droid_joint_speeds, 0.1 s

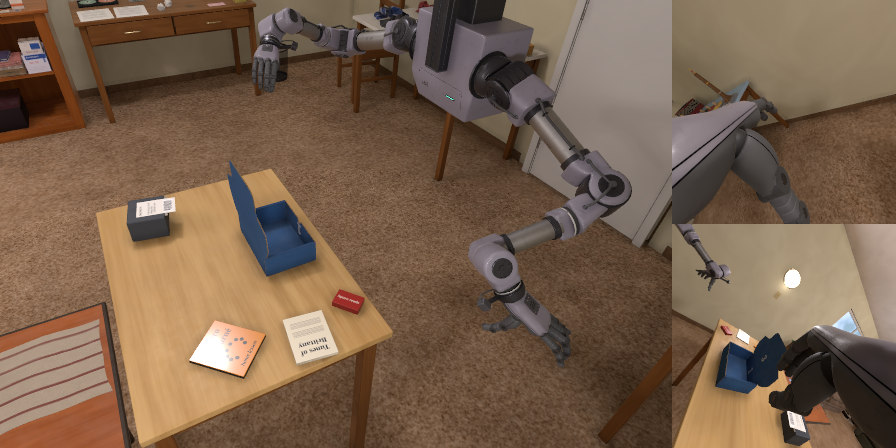R joints 20 68 114 114 -64 -44, 492 -332 1108, 29 35 -89, 34 83 44, 30, tips 15 24 125, 22 69 126, 5 69 125, -13 70 121, -33 70 109. L joints -23 66 103 34 -100 135, 281 655 837, -2 3 -100, 50 -86 -4, 96, tips 15 38 107, 29 -132 105, 5 -134 105, -19 -133 102, -45 -125 82. Torso joints 422. Base. Camera 953 1003 1702, -36 -68 -64, -89 46 2

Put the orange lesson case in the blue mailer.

[0.02, -0.03, 0.00, -0.02, -0.02, 0.01, 0.69, 0.000, 0.000, 0.000, 0.000, 0.000, 0.000, 0.000, 0.000, 0.000, 0.000, 0.000, 0.000, 0.000, 0.000, 0.000, 0.02, -0.01, -0.02, -0.01, -0.01, -0.02, 0.00, 0.000, 0.000, 0.000, 0.000, 0.000, 0.000, 0.000, 0.000, 0.000, 0.000, 0.000, 0.000, 0.000, 0.000, 0.000, 0.000, -0.026, 0.090, -0.26]
